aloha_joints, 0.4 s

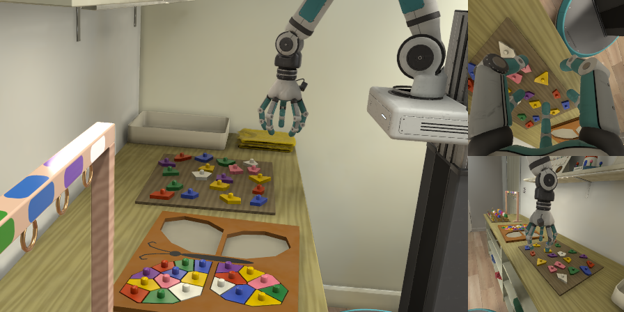R joints 19 16 135 -1 29 -107, 407 -119 928, 0 -1 -100, 2 100 -1, 88, tips 0 -58 147, 47 -15 147, 29 40 147, -29 40 147, -47 -15 147. Torso joints 716. Base. Camera 493 1521 1313, 3 -96 -28, -100 -5 7
[0.328, 0.273, 2.354, -0.015, 0.514, -1.865, 0.56, 0.000, -0.058, 0.147, 0.047, -0.015, 0.147, 0.029, 0.040, 0.147, -0.029, 0.040, 0.147, -0.047, -0.015, 0.147, 0.716, 0.000, 0.000, 0.000]

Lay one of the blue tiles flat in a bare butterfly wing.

[0.079, 0.349, 2.342, 0.009, 0.450, -1.629, 0.35, 0.000, -0.042, 0.147, 0.029, -0.009, 0.147, 0.018, 0.024, 0.147, -0.018, 0.024, 0.147, -0.029, -0.010, 0.147, 0.716, 0.000, 0.000, 0.000]
